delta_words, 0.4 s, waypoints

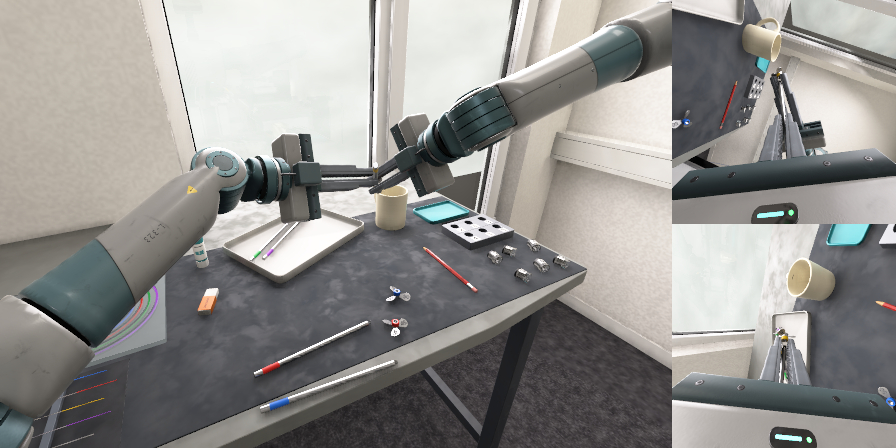R 72 245 647, -49 59 64, 35 80 -48, 11. L 51 200 561, 83 19 53, -11 -87 49, 7. Camera 409, -1 46 89, 100 3 0

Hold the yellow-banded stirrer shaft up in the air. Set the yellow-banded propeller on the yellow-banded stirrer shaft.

R left 1 up 6 near 10 tipaway 0 close 11 L right 0 tipaway 0 close 7
